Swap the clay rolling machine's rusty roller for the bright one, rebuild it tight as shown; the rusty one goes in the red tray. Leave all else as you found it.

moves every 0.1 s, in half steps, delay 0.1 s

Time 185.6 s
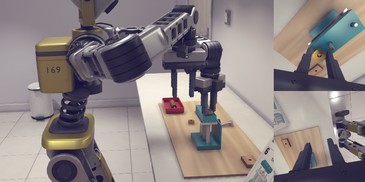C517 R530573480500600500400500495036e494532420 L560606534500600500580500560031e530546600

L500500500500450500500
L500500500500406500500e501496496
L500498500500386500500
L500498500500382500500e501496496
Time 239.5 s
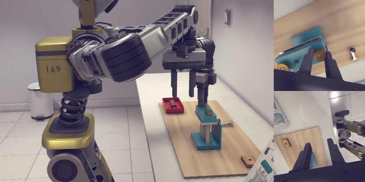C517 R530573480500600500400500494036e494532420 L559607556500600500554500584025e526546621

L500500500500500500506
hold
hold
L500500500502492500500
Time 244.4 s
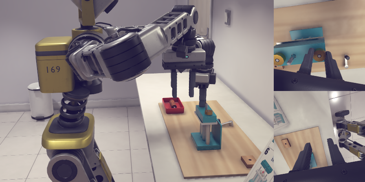C517 R530573480500600500400500494036e493531420 L558607556500600500531500595025e526547621

hold
L500500500500502500510
L500500500500502500506
hold
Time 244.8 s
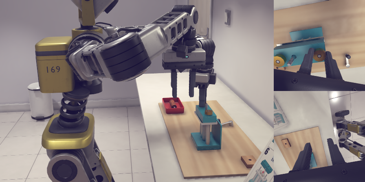C517 R530573480500600500400500494036e493531420 L559607556500600500533500594035e526547621

hold
L500496500
L500478500
L504458501500494500500
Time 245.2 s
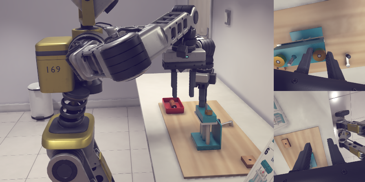C517 R530573480500600500400500494036e493531420 L559607556500600500534500594031e526546621

L512460509500474498500
L522472520501448496500e496476507
L534486529499422496500
L541494535498406493500
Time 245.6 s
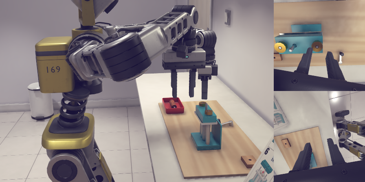C517 R530573480500600500400500494036e494532420 L562599559502600500506500600031e526541623

L540506537496400493500
L539514534496398493500
L538522532494398492500e495502511
L534526529494398490500e495508511
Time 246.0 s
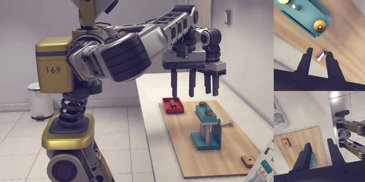C517 R530573480500600500400500494036e494532420 L570600566506600500443503582031e525543625

L532530528492398492500e495514511
L531536526490400491500
L531538526488400491500
L529538524485400492500
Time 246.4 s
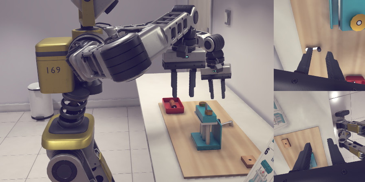C517 R530573480500600500400500494036e494532420 L577606572512599501403512519031e524545627

L527540523485398492500e497524503
Re502504500 L527544523483398492500e497522503
L527546523482400491500e497524503
L527546523482400491500
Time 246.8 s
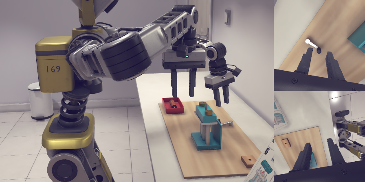C517 R530573480500600500400500494036e494532420 L584615578517598501418515445031e524551628

L527542523480400491500
L525542523480404491500
L522536520483420492500
L516526512487442495500
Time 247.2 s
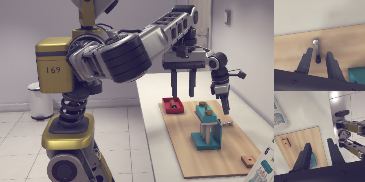C517 R530573480500600500400500495036e494532420 L589625583523597501479506403031e523558628

L507512506491470496500e502504499
L501504502
L500500500500498500500
L500500500
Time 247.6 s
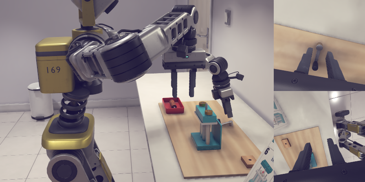C517 R530573480500600500400500494036e494532420 L592629585525597501506500400031e523560628

hold
L502502500
L506518501
L508534500
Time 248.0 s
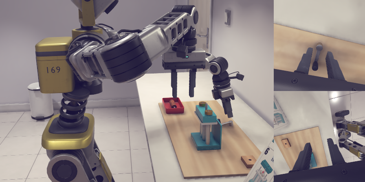C517 R530573480500600500400500494036e494532420 L592629585525597502507500400031e523561627

L510538500
L508534500
L506526499
L504518499
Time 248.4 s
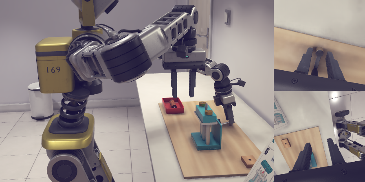C517 R530573480500600500400500494036e494532420 L594637585525597502506500400031e523565623

L504510501
L502506500500500498469
hold
hold
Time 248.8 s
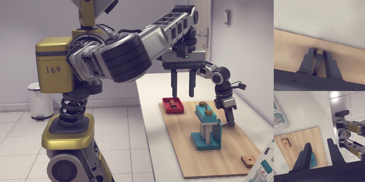C517 R530573480500600500400500494036e494532420 L594639585525597502506500400017e523566623

hold
L500498500
L500478500
L498450500
L492420490499500504500
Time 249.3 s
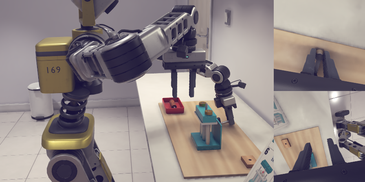C517 R530573480500600500400500494036e494532420 L594636585526597502506500400017e523565623

L482402479498502508500e505450512
L475390469500502510500e507442504
L467388459501500513500e508442494
L455398442499500514500e510450484
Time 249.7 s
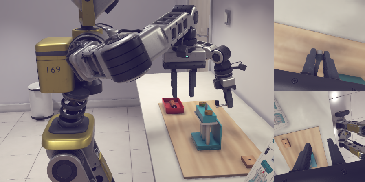C517 R530573480500600500400500494036e494532420 L590614580520598501506500400017e524555626

L441416428498500516500e512460476
L430440415500500516500e513472464
L422464405501500515500e515482454
L419484400499502514500e514490452
